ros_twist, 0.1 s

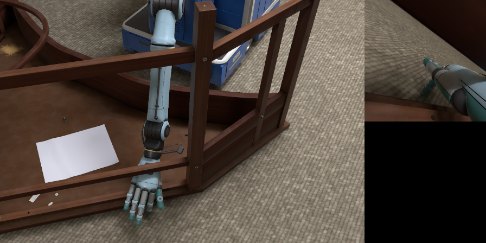R 1000 328 11, 17 2 -99, 92 34 16, 0, tips 66 124 88, 23 99 150, 5 183 121, -21 172 116, -47 147 101. Camera 1666 824 1287, -60 -34 -72, -51 86 2

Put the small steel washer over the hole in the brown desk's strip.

twist: {linear: {x: -0.004, y: -0.002, z: -0.006}, angular: {x: 0.00, y: -0.03, z: 0.01}}
gripper: {position: 0.001}
thumb: {thumb_x: 0.000, thumb_y: 0.000, thumb_z: 0.000}
index: {index_x: 0.026, index_y: 0.032, index_z: -0.008}
middle: {middle_x: 0.000, middle_y: 0.000, middle_z: 0.000}
ring: {ring_x: 0.000, ring_y: 0.000, ring_z: 0.000}
little: {little_x: 0.000, little_y: 0.000, little_z: 0.000}
